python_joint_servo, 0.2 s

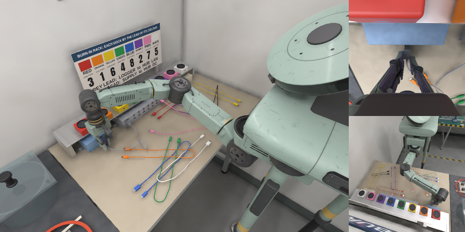R joints 9 105 -88 76 104 -96 67, 742 299 892, 0 0 -100, 1 -100 0, 14. Torso joints 580. Base. Camera 123 525 1582, 49 -56 -67, -76 -66 -1
arm.servo_j([0.155, 1.832, -1.532, 1.320, 1.814, -1.672, 1.169])
arm.gripper.move(0.014)
torso.move(0.580)
base.move(0.000, 0.000, 0.000)

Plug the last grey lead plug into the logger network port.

arm.servo_j([0.152, 1.832, -1.532, 1.315, 1.814, -1.673, 1.166])
arm.gripper.move(0.007)
